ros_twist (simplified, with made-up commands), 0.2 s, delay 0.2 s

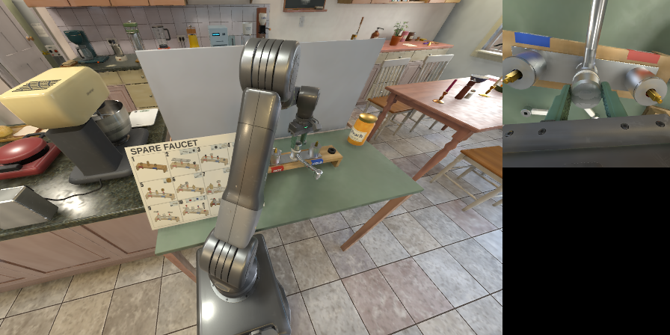R 480 -386 165, 0 0 -100, -23 97 0, 42. Base. Head -14 46. Camera -89 -21 662, 68 -16 -72, -24 -97 0

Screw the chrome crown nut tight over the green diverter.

twist: {linear: {x: 0.001, y: 0.002, z: -0.002}, angular: {x: 0.01, y: 0.02, z: -1.94}}
gripper: {position: 0.032}
cmd_vel: {linear: {x: 0.000, y: 0.000}, angular: {z: 0.00}}
head: {pan: 0.00, tilt: 0.00}
